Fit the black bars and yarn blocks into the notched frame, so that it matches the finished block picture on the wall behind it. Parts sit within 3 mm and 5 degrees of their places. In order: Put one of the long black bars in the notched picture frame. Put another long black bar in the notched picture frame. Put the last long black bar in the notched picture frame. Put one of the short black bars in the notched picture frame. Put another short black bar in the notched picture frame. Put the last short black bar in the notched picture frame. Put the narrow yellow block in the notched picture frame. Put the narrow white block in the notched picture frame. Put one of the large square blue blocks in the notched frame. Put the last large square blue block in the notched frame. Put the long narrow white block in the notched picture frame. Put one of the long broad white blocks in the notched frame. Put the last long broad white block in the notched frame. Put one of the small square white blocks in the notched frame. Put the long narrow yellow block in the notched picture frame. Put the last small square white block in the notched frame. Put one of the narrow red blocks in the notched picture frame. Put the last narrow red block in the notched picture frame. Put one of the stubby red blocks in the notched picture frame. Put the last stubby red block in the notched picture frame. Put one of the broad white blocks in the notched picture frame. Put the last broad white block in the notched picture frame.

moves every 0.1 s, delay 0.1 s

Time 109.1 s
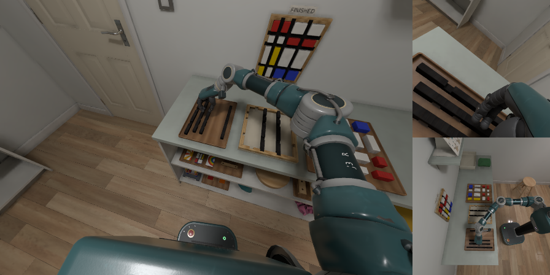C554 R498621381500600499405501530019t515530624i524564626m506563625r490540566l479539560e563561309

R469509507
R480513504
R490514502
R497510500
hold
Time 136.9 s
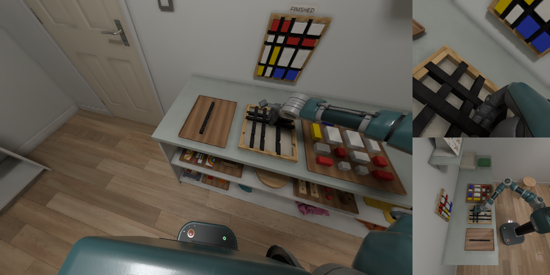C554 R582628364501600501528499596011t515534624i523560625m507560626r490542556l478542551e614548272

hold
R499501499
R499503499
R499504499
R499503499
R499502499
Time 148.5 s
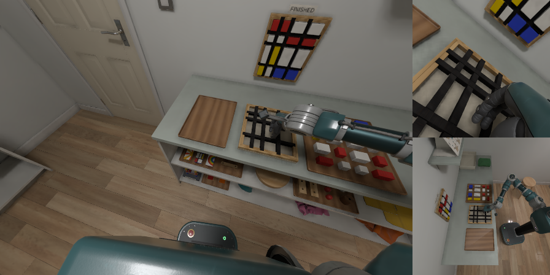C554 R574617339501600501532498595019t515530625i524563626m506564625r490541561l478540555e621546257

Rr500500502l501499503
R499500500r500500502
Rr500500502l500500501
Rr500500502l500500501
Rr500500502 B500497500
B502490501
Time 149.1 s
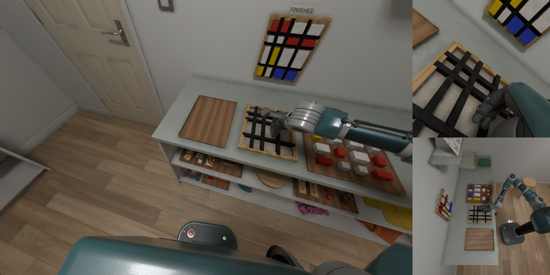C554 R574616339501600501532499595019t515530625i524563626m506564625r490540565l478539559e621546256

B503479501
B505469502
B506461502
B507457503
B507455503
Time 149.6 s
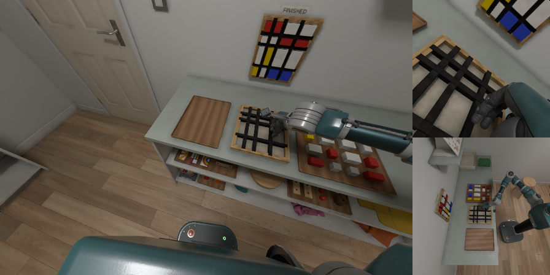C554 R575616339501600501532499595019t515530625i524563626m506564625r490540566l478539559e622546256

B507457503
B507461502
B505468502
B503478502
B502489501
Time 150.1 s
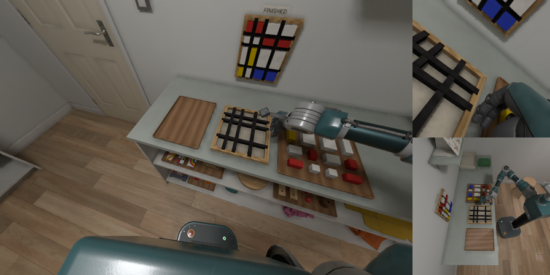C554 R574616339501600501532499595019t515530625i524563626m506564625r490540566l478539559e621546256

hold
hold
hold
hold
hold
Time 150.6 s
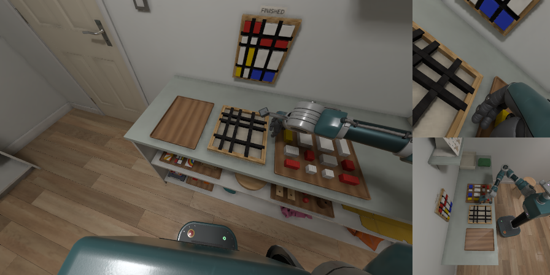C554 R574616339501600501532499595019t515530625i524563626m506564625r490540566l478539559e622546256

hold
hold
hold
R505499506t500498500i500502500m500502500
R513499513t500492500i500508500m500508500
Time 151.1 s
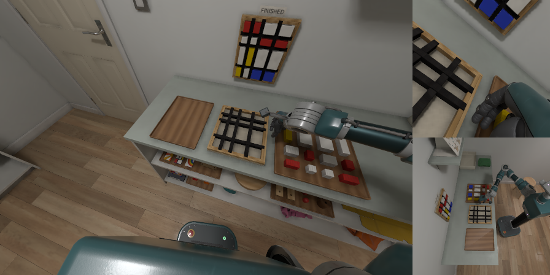C554 R574616339501600501532499595019t515530625i524563626m506564625r490540566l478539559e621546256

R520499520t500487500i500513500m500513500
R525499524t501484500i500516500m500516500
R530499529500500500500i500512500
R533499533m500506500
R535499534500499500500e494496513
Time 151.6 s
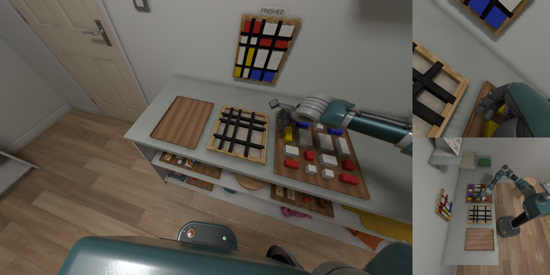C554 R588616353500600500532500595054t515512625i524582626m506582625r490540566l478539559e620546259

R534499534t500499500
R532499531500500500500
R528502527
R521508521
R515514514
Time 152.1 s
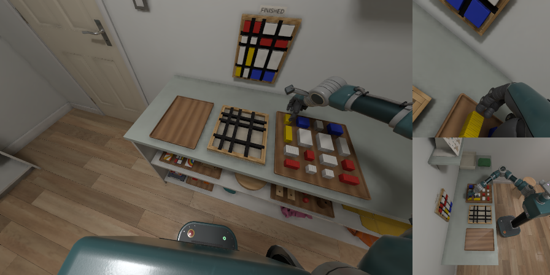C554 R604617368500600499531501595057t515511625i524583626m506583625r490540566l478539559e617545266

R508516507
R503515503
R500509500
hold
hold
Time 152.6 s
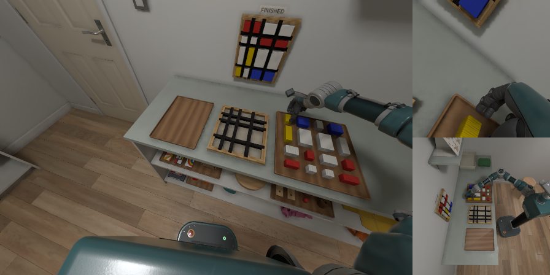C554 R609624373500600500531500595057t515511625i524583626m506583625r490540566l478539559e615549271

hold
hold
R498502496500499500500
R497506494500498500500
R498508494
R499509497
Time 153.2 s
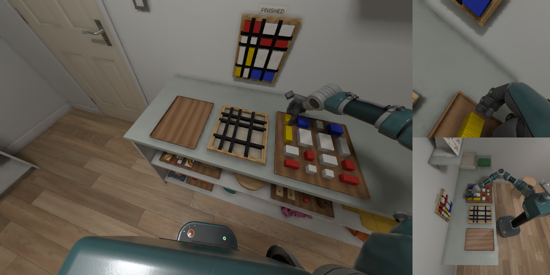C554 R608626371500600500530500595057t515511625i524583626m506583625r490540566l478539559e615549270

R499509499e498503503
R498509499e497501505
hold
hold
R499499499
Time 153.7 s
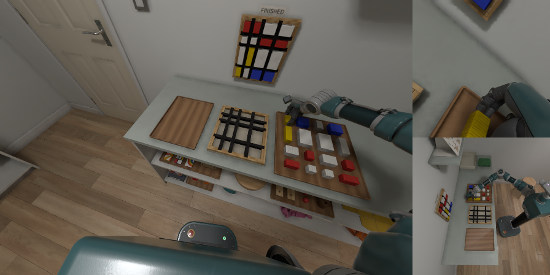C554 R608630371500600500530500595057t515511625i524583626m506583625r490540566l478539559e615551271

hold
Rt500502500i500498500m500497500
Rt500505500i500496500m500495500
Ri500496500m500495500
Rt500504500i500495500m500495500
Rt500499500i500495500m500500499
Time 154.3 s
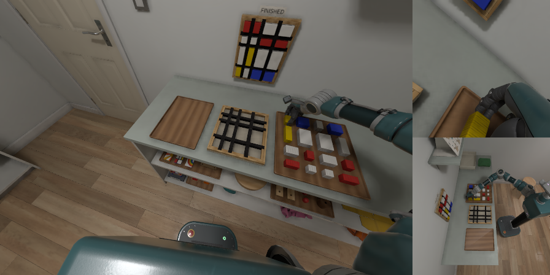C554 R608630371500600500530500595050t515514625i524579626m506579626r490540566l478539559e615551271

Rt500504499i500498499m500498499
Rt500512498i499497499m500495499r500500498l501500498
Rt501519497i499494499m500492499r500500497
Ri499492499l501500497
R499496499t501518498i499490499m500490498r500500497
R499493499r500500497l501500497
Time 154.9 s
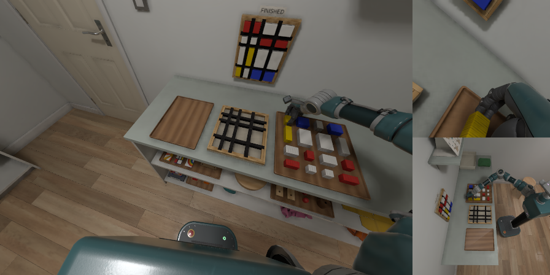C554 R608630371500600500530500595048t515515624i523579625m506578625r490540563l479539557e615551271

R499486499
R497478498t501518497r500501497l500500498
R490471496l500500498
R481469493
R467478488r500501498l500501498
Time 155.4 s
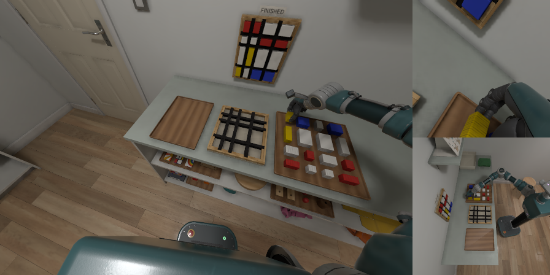C554 R606620370500600500530500595048t515515625i523578625m507577625r490541559l479539553e616546268

R455490483e500493499
R449497481e498493502
R448499481r500501499l500501499
R449500480
R449500480
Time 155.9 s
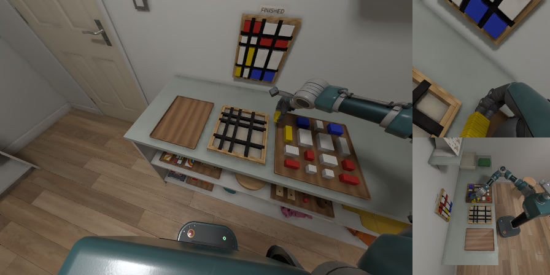C554 R585615363500600500530500595048t515515625i523578625m507577625r490542557l478540552e616543268

R448499481
R448499481499501500500e488495518
R448500480e484495522
R448500480e484498522
R448500480e481500524
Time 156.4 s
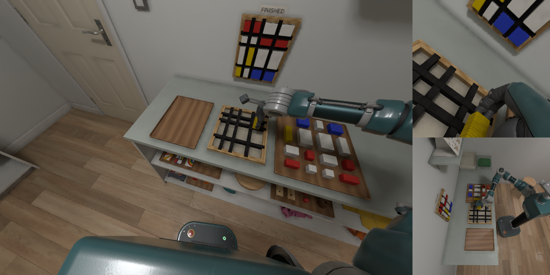C554 R558615352500600500531500595048t515515625i523578625m507577625r490542557l478541551e611542276

R449499481e477499526
R449500481e474499527
R449500481500500501500e471500527
R452500482
R457500483
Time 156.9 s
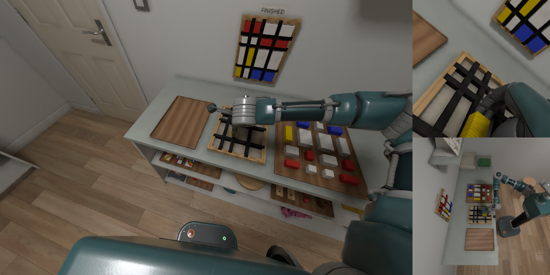C554 R531616343500600499531501595048t515515625i523578625m507577625r490542557l478541551e598542291

R465505486
R472509489
R483513493e484508510
R491514496e490506506
R497509498
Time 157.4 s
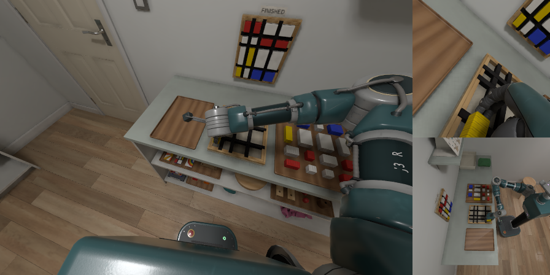C554 R514619336499600499531501595048t515515625i523578625m507577625r490542557l478541551e586545300

hold
hold
R499500499
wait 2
R499500500
R498500500
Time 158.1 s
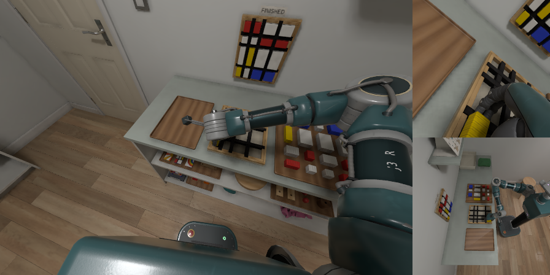C554 R514622336499600499531501595048t515515625i523578625m507577625r490542557l478541551e585546301

Rt502518497i500492499m499490497r499501499l500501500
hold
hold
R501501500499499497500
R502503500499497496500
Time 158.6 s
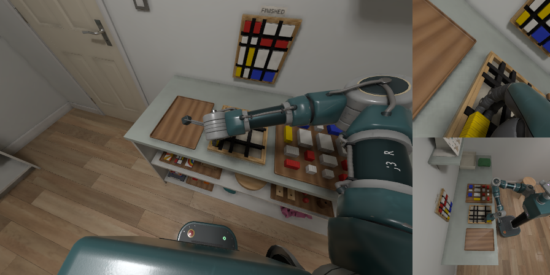C554 R514622336500600499531501595048t516515625i524578625m506577625r489543556l478542551e584546301

R501503500499498497500
R500503500
R499503499
R499504499
R499505499
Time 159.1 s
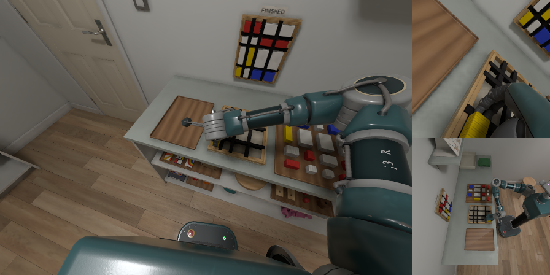C554 R514624336503600498529501596048t516515625i524578625m506577625r489543556l478542551e583547302

R499505500
R499505500
R499506499
hold
hold
